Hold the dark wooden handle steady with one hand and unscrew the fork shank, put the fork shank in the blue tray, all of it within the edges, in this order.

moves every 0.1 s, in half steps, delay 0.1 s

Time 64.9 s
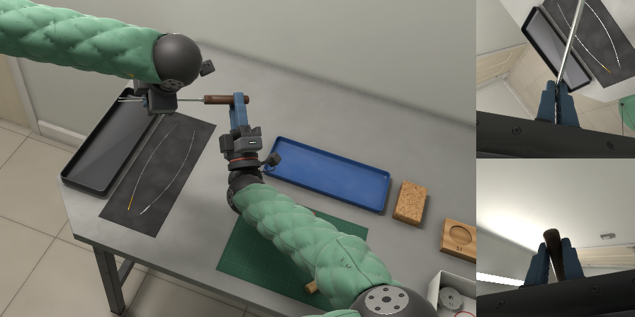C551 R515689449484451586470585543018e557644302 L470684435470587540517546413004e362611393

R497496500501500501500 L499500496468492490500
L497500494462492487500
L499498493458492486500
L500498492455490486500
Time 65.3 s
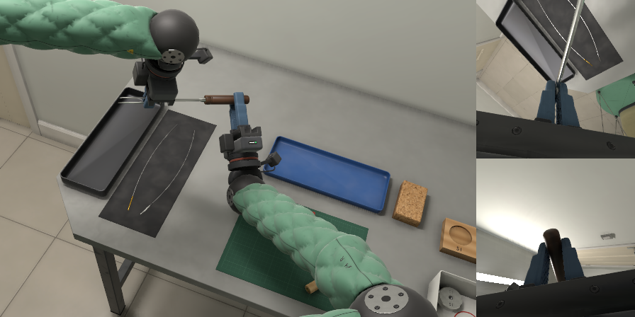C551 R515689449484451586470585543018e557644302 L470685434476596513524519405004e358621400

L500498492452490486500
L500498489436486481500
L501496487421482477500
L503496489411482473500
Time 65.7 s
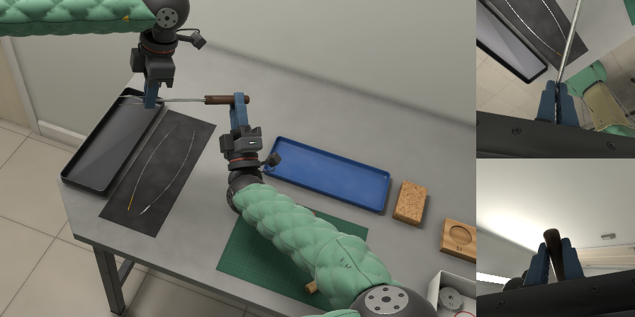C551 R515689449485451586470585543018e557644302 L471684432486597478531483407004e356632406

R497496497 L503494489410482471500
L503492489410480471500
L503488489412482474500e515636510
L504486490411482473500e513638504
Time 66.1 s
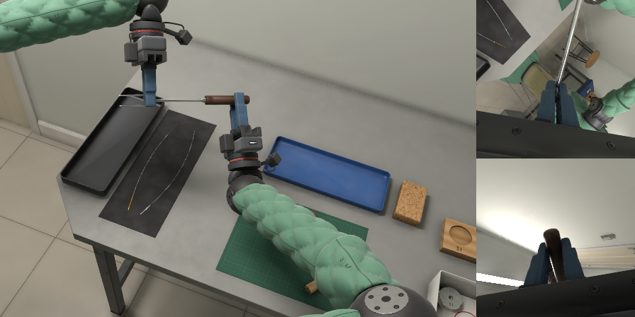C551 R516689449485451586470585543018e557644302 L472684431510563423532425443004e353660413

Re493500524 L504486493408480473500
L501488496410482474500
L500486500412482474500
L500490500428484478500
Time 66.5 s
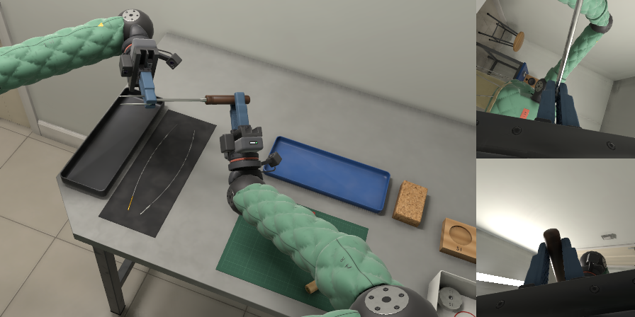C551 R516689449485451586470585543018e557643302 L472681430529500404518402505004e348689415

L500490500445488484534
L501492499472494491500
R496496496
hold
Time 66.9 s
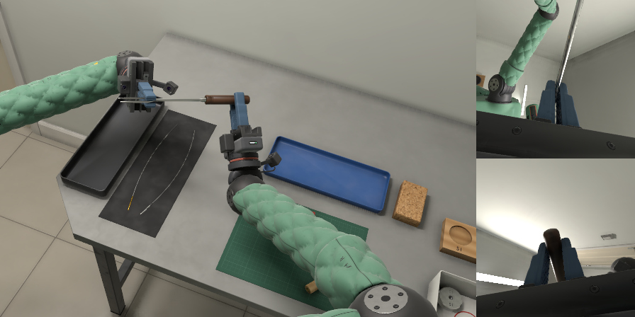C551 R516689449485451586470585543018e557644302 L472680430534460415505411545008e344711412

hold
hold
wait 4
L499496493
hold
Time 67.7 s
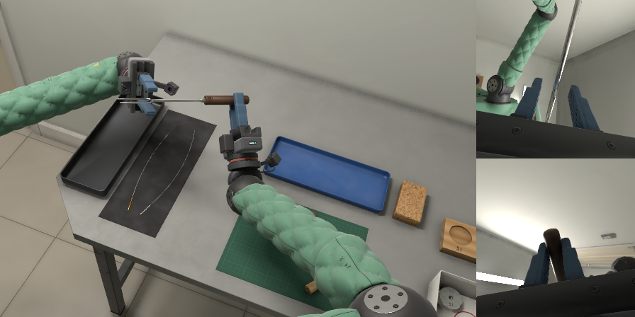C551 R515689449484451586470585543018e557644302 L473680430534459415505411545038e345711412

hold
hold
L496498499520506506500
L494502497544510513500
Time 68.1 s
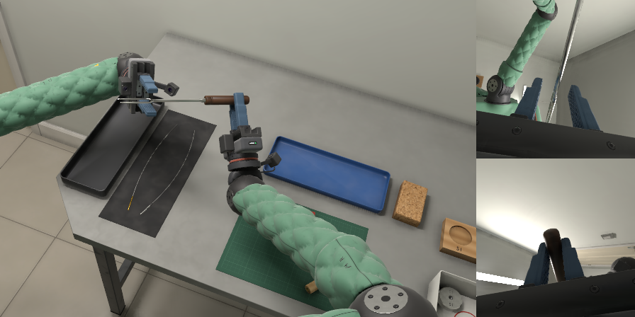C551 R515689449484451586470585543018e557644302 L473680430534459415505411545038e345711412

L497502497571514520500
L500508500588518526500
R499494496 L503504503599520529500
L503508503600520530500e569338476
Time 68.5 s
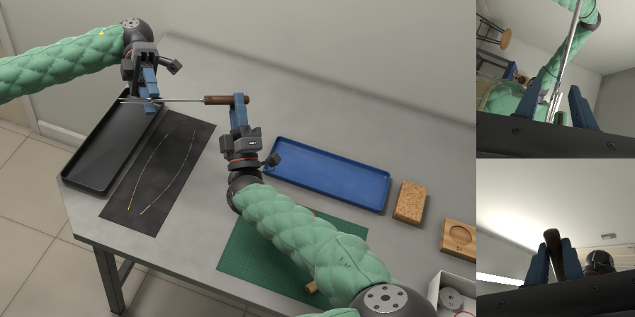C551 R515689449484451586470585543018e557644302 L473682430527507404520402498038e351687415

L501506507603522530500
L501504510603522530500
L501502510602520529500
L503500511603522530500
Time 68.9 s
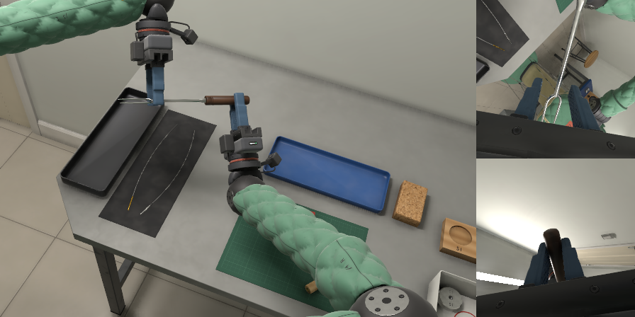C551 R515689448484451586470585543018e557644301 L474684432504575434534437430038e359652410

L504500510604522529500
R499496499 L507498507602522529500
L506496509602520529500e560398424
L508494506602520529500
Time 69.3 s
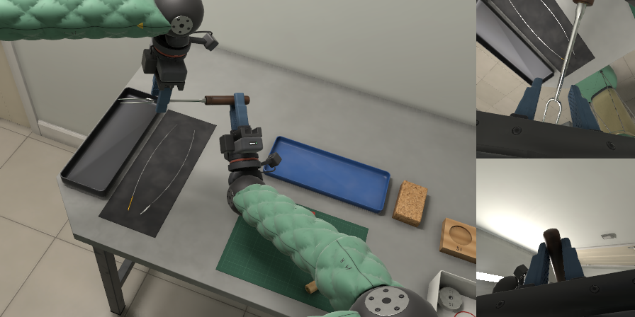C551 R515689448484451586470585543018e557644302 L475684435478597504526510404038e364624399

L506494503585518523500
L506496500562514517462
L500498500534508509500
hold
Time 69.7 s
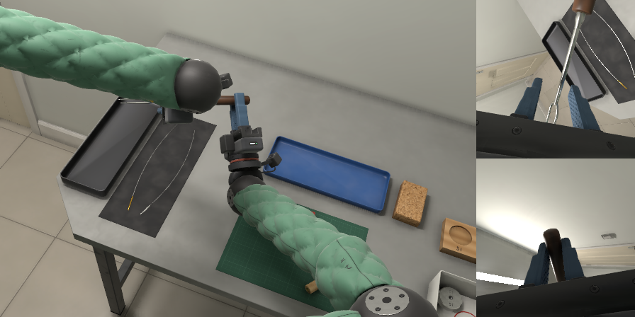C551 R515689449484451586470585543018e557643302 L477683436467568565506571430035e375606382

R496496499
L499498496500500500500
hold
L500498494499498499500
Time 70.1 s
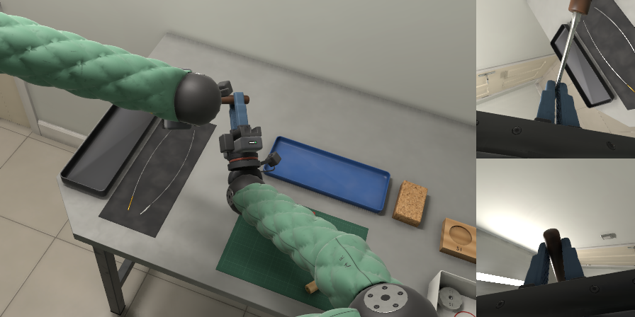C551 R515689449484451586470585543018e557644302 L477684437467567567505572431004e375605381

L499498496483496494500
L499500496463492488500
R496496499 L499502496441486480500
R496496499500500497500 L500502494422482476500
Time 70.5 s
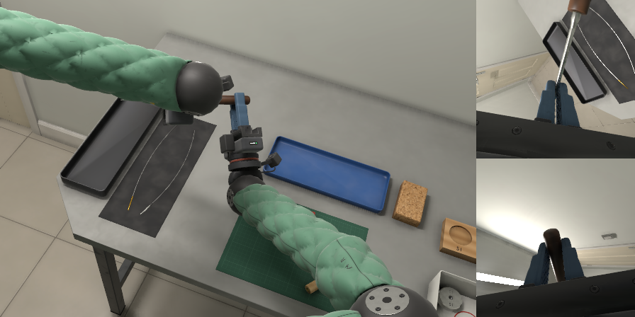C551 R516689449485451586469585543018e557643302 L477684436467576556509562422004e373608385

L500502494412482471500
L500502492410480471500
L501500490411480473500
L503498489410480474500
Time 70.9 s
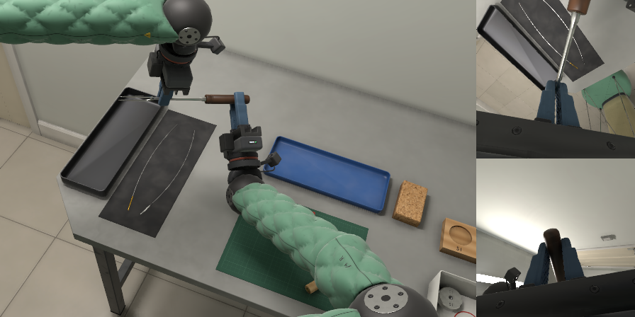C551 R516689449485452586470585543018e557643302 L477684435480598498527503404004e365627399

L503496489408480473500
L501496490408480473500
L501496493411482473500
L501494493411482473500
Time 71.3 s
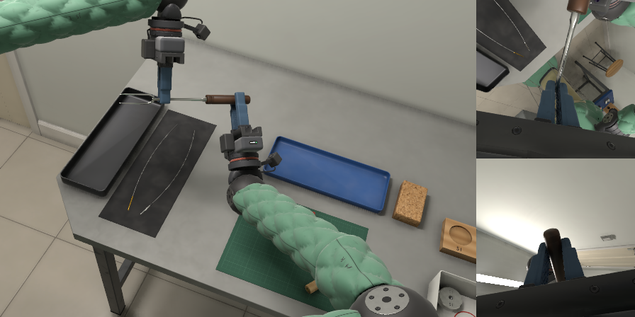C551 R516689449485452586470585543018e557643302 L478684434503577436534439429004e364652408

L503494492408482473500
L501494493407482471500e514644494
L501492496407480471500
L501490499410482474500
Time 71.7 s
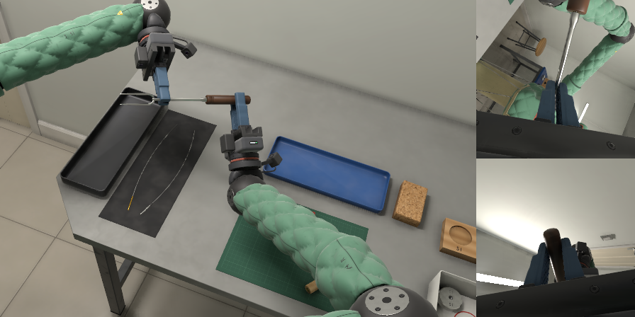C551 R516689449485451586470585543018e557644301 L479683433526510404521402495004e360688411

L500492500425484478500
L500494500444488483519
L500494500469494491500
hold
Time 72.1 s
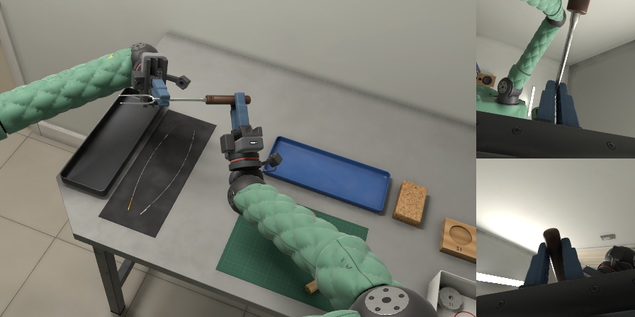C551 R516689449485451586470585543018e557644301 L479682434533464413507409540010e356708409

L497496497496498499500
L497496497500498500500
L494498497518504504500
L492498494541508513500
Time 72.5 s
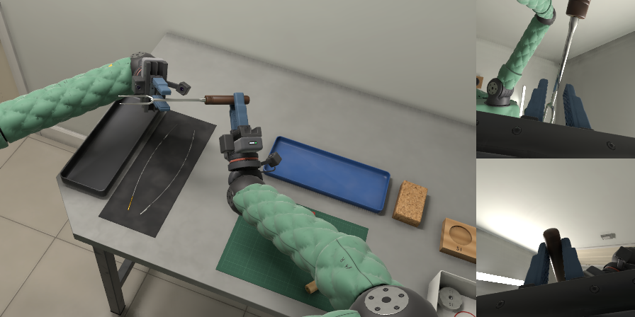C551 R515689449484451586470585543018e557644302 L479682434534459415505411545023e355711409

L494498491566512519500e554376506
L494500494586518525500e568344495
L494500494596520529500e571336483
Re493498524 L493502499600520530500
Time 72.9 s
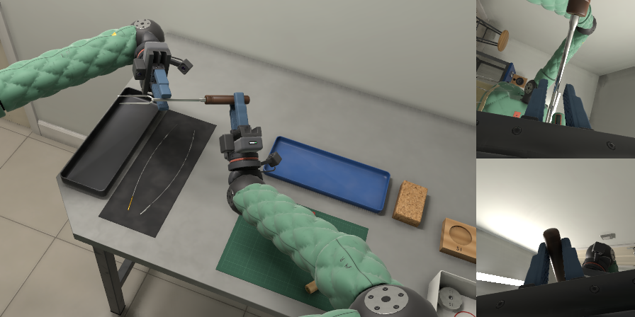C551 R515689449484451586470585543018e557644301 L479683433527505404520402500023e360687411

L493500501603522530500
L491500503602522529500
L493504504603520530500
L496500504603520530500
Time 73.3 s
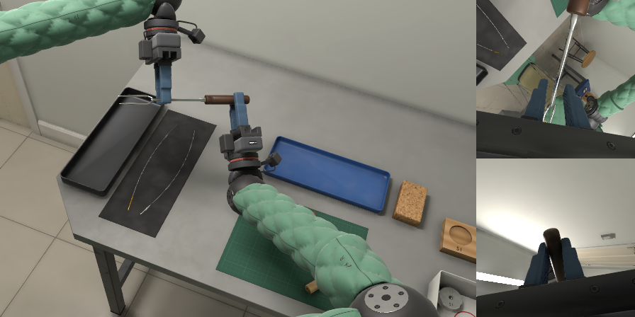C551 R515689449484451586470585543018e557643302 L478684433504574432533435431023e364653408

L497498506603522530500
L497496506602522529500
L496496504604522529500
L496494504600520527500
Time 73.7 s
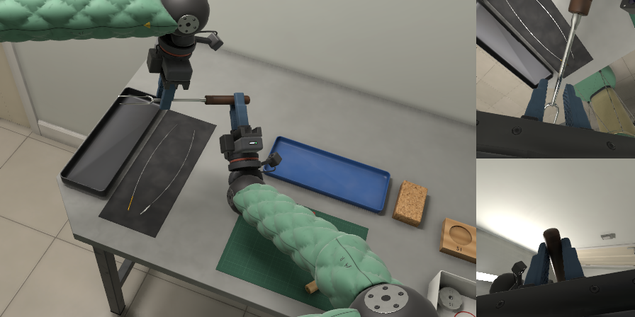C551 R516689449484451586470585543018e557643302 L477684436476596513524519405023e368618394

L499494501585518523500
L499494501562512517477
L497498500535508510500
L497498497513504504500
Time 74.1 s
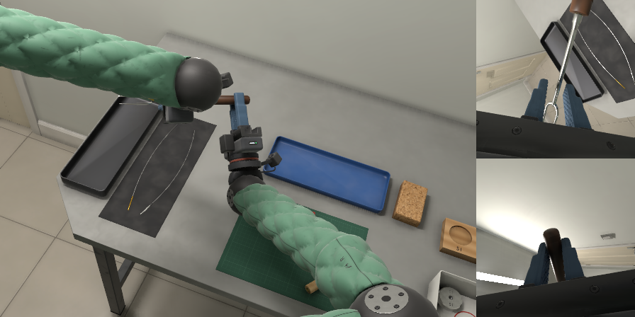C551 R515689449484451586470585543018e557643302 L477684437467571562508567427015e374607383

hold
R497496497
L497498494486496494500
R499496496 L499500493466492488500
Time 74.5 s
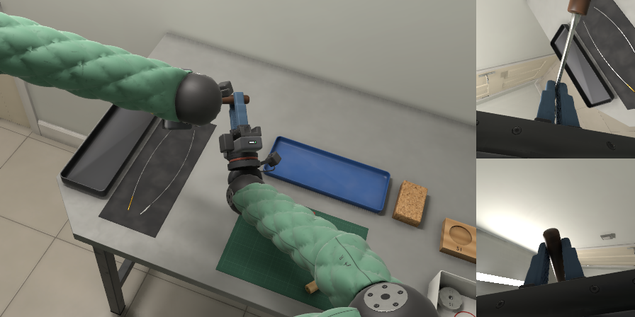C551 R515689449484451586470585543018e557643302 L477684437467567566505572430004e375606382

L499500496442488481500
L497502497424484477500
L496502496412480474500
L499500493410480474500
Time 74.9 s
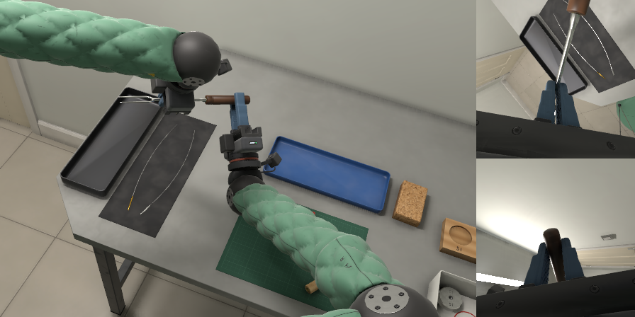C551 R516689449485451586470585543018e557643302 L478684436472590533518539410004e369615392

L501500490411480473500
R499496493 L503498489411480473500
L501496490411482473500
L500496492411482473500
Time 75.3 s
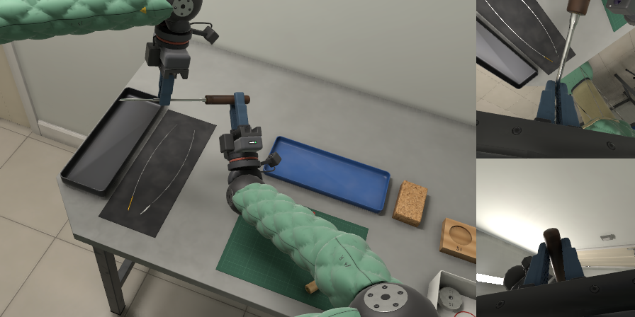C551 R516689449485452586470585543018e557643302 L478684434494590458533462414005e365645406

L500496492410480474500
L500494492410480474500
L501494493408482473500
L501492493411482473500e516638496
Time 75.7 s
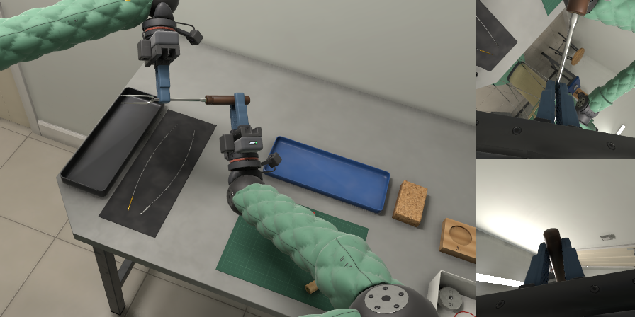C551 R516689449485452586470585543018e557643302 L478683434517545412530413461005e363672410

R494494497 L501492493408482473500e500640492
L500492497410482474500e497646486
L499492499424484477500
L500494500442488484519
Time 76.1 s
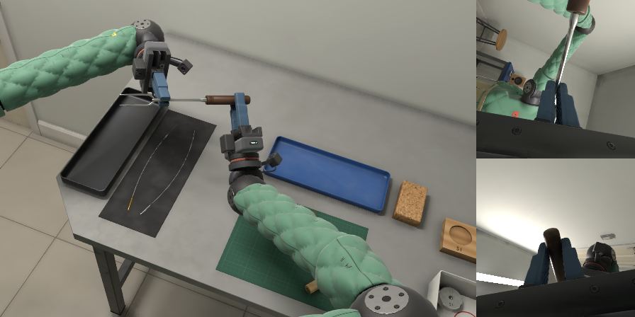C551 R516689449484451586470585543018e557643301 L479682433530486406514403519005e358695411

L501494499466492491500
hold
hold
hold
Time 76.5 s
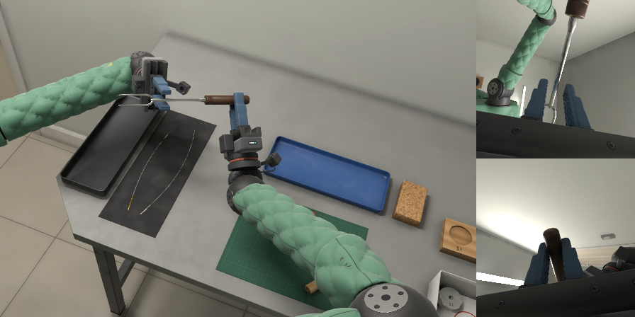C551 R515689449484451586470585543018e557643302 L479682434534459415505411545024e355710409

hold
hold
L494498494521506504500
L492498491545510512500
L493496490571514520500
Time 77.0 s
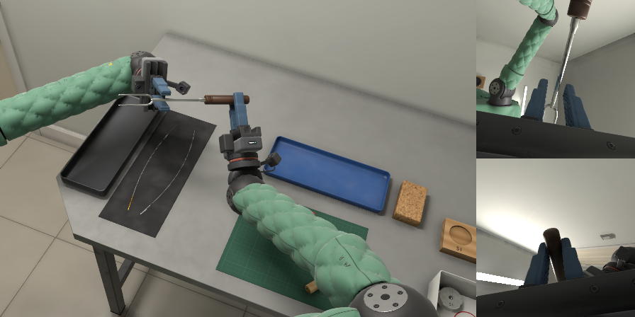C551 R515689449484451586470585543018e557643302 L479683434533464413507409540024e356707409

L493502493588518526500
L494500497599520529500
R499496496 L494502500602520529500
L494500500606522530500
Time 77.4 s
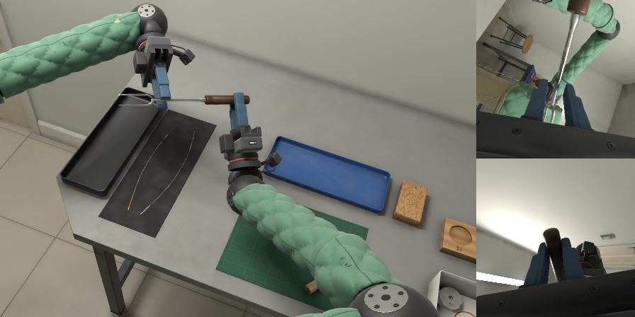C551 R515689449484451586470585543018e557643302 L478684433523525406525405481024e361678411

L493500501604520532500e540356466
L493500504603520530500
L493500507602520529500
R497496500 L496500507604522529500
